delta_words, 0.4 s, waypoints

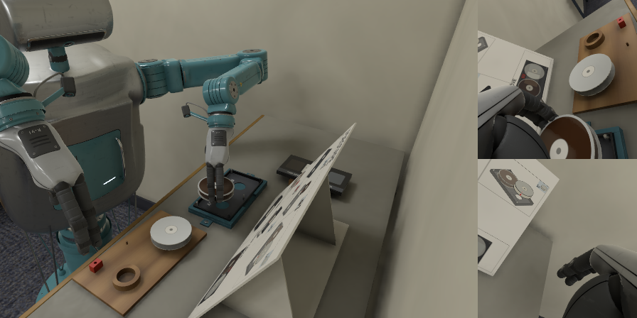R -216 334 365, 0 100 0, 70 0 -71, 96, tips 15 -12 123, 21 106 124, 4 106 125. L -35 493 670, 0 100 0, -7 0 100, 79, tips 15 -1 125, 21 -95 126, 4 -94 125. Base. Camera 1416, 2 53 85, 100 -5 0

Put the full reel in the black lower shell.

R right 0 tipaway 0 L right 55 down 5 away 77 ccw 7 close 15t500490501i500507501m500504500 B500500500
